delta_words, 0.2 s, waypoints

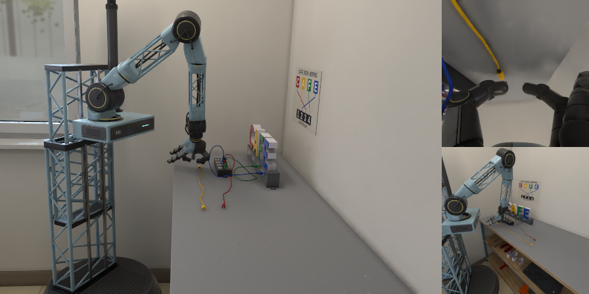R -121 591 2080, -7 82 57, -99 -10 3, 26, tips 0 -25 158, 30 123 159, 0 24 160, -30 122 160. Base. Camera 630, 1 24 97, 100 -4 0

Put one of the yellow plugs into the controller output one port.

R right 21 up 8 near 12 tipaway 0 close 1t500500500i500504496m500500500r500504496 B500500500
